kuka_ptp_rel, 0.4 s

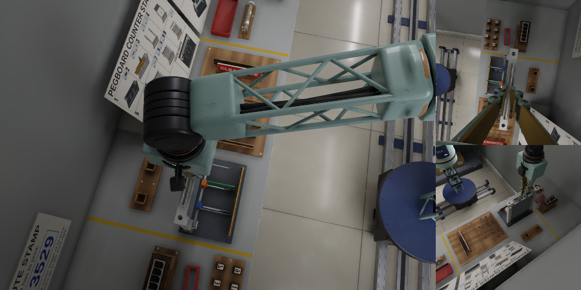R joints -14 63 42 -1 74 -76, 1063 262 312, 0 -1 -100, 100 0 0, 10. Torso joints 262. Camera 958 441 1096, 7 -31 -95, -98 -22 0

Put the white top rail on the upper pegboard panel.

PTP_REL {A1 -0.01, A2 0.05, A3 -0.08, A4 0.00, A5 0.02, A6 0.01}
GRIP(0.4)
